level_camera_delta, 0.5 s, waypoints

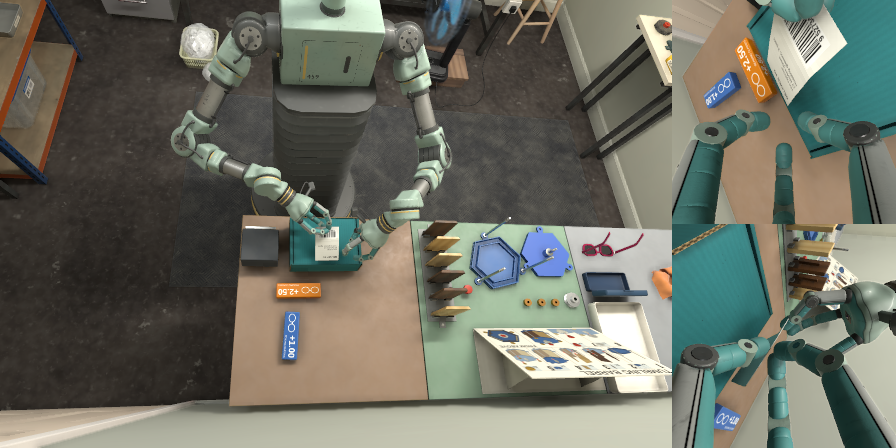R 137 1132 449, 81 40 -43, 15 -85 -50, 11, tips 0 -24 144, 5 -6 143, -6 -5 143. L 216 1154 385, -51 81 -29, -4 31 95, 32, tips 0 24 147, 21 -12 147, -20 -12 146. Base. Camera 1304, 13 92 38, 99 -14 0

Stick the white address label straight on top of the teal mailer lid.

R500522514500500501498t500499500i492499496m509499495 L488505500500500500501i500500500m500500500 B500500500
